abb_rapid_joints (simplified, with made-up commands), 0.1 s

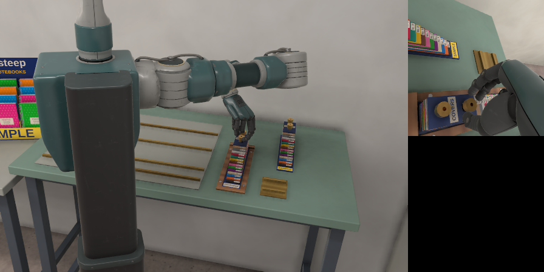R joints 89 81 -109 103 -98 108 -6, 334 -466 89, 0 1 -100, -88 -47 0, 26, tips 15 26 125, 24 67 126, 6 67 125, -10 40 66, -22 39 60. Torso joints 742. Base. Camera -854 7 768, 84 -24 -48, -25 -97 4
MoveAbsJ [89.1,81.1,-108.5,102.7,-97.7,107.9,-5.5], v10, fine, tool0;
g_MoveTo 25.8;
Set_thumb [15.2,26.3,124.5];
Set_index [23.5,67.2,125.7];
Set_middle [6.3,66.9,125.3];
Set_ring [-10.0,40.1,65.9];
Set_little [-21.6,38.8,59.7];
Set_torso [742.3];
Set_base [0.0,0.0,0.0];

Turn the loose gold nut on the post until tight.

MoveAbsJ [88.4,84.6,-108.7,112.8,-112.8,105.4,-23.9], v500, fine, tool0;
Set_thumb [14.7,25.5,124.5];
Set_index [24.3,67.6,125.7];
Set_middle [6.3,67.0,125.3];
Set_ring [-10.1,40.3,65.5];
Set_little [-21.0,38.7,59.0];
Set_base [0.1,-0.1,0.0];
